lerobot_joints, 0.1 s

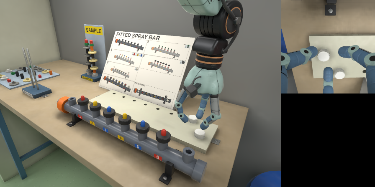R joints 19 39 83 4 53 -82, 528 -186 89, -2 2 -100, 50 87 1, 40, tips 0 -29 147, 24 14 146, -24 14 147. Torso joints 287. Base. Camera 118 -289 353, 73 52 -43, 58 -81 1
{"j1.pos": 19.3, "j2.pos": 39.0, "j3.pos": 83.1, "j4.pos": 3.8, "j5.pos": 52.7, "j6.pos": -81.8, "grip.pos": 28, "thumb_x.pos": 0.0, "thumb_y.pos": -28.7, "thumb_z.pos": 146.6, "index_x.pos": 24.2, "index_y.pos": 14.2, "index_z.pos": 146.3, "middle_x.pos": -23.8, "middle_y.pos": 13.9, "middle_z.pos": 146.7, "t1.pos": 287.0, "forward.pos": 0.0, "left.pos": 0.0, "turn_left.pos": 0.0}

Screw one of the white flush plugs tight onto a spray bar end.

{"j1.pos": 19.2, "j2.pos": 43.8, "j3.pos": 77.2, "j4.pos": 3.6, "j5.pos": 53.1, "j6.pos": -81.4, "grip.pos": 29, "thumb_x.pos": 0.0, "thumb_y.pos": -29.1, "thumb_z.pos": 146.9, "index_x.pos": 25.1, "index_y.pos": 14.8, "index_z.pos": 146.7, "middle_x.pos": -24.6, "middle_y.pos": 14.7, "middle_z.pos": 147.1, "t1.pos": 287.1, "forward.pos": 0.0, "left.pos": 0.0, "turn_left.pos": 0.0}
